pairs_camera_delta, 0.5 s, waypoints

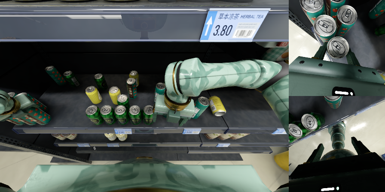R 90 95 373, 0 64 77, 98 14 -12, 89. L -568 69 470, -44 24 87, 64 -59 49, 57. Base. Head 0 50. Camera 524, 0 -64 -77

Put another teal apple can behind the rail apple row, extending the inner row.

R: position x=+0 y=+0 z=+0 | L: position x=+0 y=+1 z=+2 rotation rx=-0.2 ry=+0.0 rz=+0.0 grip=+14 | base forward=+0 left=+0 turn_left=+0.0 | head pan=-0.1 tilt=+0.0
